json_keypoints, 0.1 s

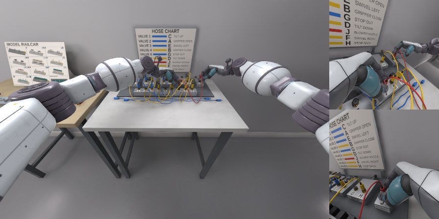R 1041 -277 919, 2 71 -71, 99 9 12, 0, tips 26 47 152, 24 73 154, 8 56 79. L 927 -90 928, -30 -67 -68, -93 37 5, 0, tips 20 -45 152, 27 -70 154, 9 -55 78. Base. Head 0 40. Camera 249 1 1273, 77 0 -64, 0 -100 0
{"right": {"points": [1038.3, -362.0, 1003.4, 1031.2, -277.8, 917.6, 1051.0, -276.0, 920.1], "thumb": [26.3, 46.6, 152.1], "index": [24.0, 72.9, 154.4], "middle": [8.4, 56.0, 79.0]}, "left": {"points": [963.4, -9.2, 1009.0, 918.1, -86.1, 928.1, 936.7, -93.4, 927.1], "thumb": [19.7, -44.7, 152.1], "index": [27.3, -69.9, 154.0], "middle": [9.0, -55.4, 78.1]}, "base": [0.0, 0.0, 0.000], "head": [-0.001, 0.698]}

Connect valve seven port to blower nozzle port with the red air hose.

{"right": {"points": [1041.6, -361.0, 989.4, 1032.8, -277.5, 903.1, 1053.2, -275.5, 905.3], "thumb": [25.7, 74.2, 140.2], "index": [29.7, 43.7, 141.4], "middle": [8.4, 55.2, 79.6]}, "left": {"points": [966.4, -11.6, 993.4, 920.2, -87.8, 912.4, 938.8, -95.2, 911.2], "thumb": [24.6, -74.9, 139.9], "index": [29.5, -42.0, 140.4]}, "base": [0.1, 0.0, 0.000]}
